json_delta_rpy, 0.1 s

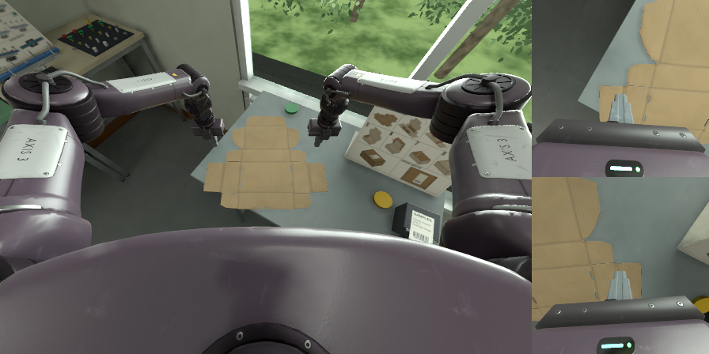R 585 -217 130, 0 0 -100, 0 -100 0, 0. L 586 216 130, 0 0 -100, -1 -100 0, 0. Base. Head 0 63. Camera 122 0 737, 45 0 -89, 0 -100 0

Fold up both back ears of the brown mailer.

{"right": {"position": {"x": 0.2, "y": -0.2, "z": -8.3}}, "left": {"position": {"x": 0.3, "y": 0.1, "z": -8.1}}}
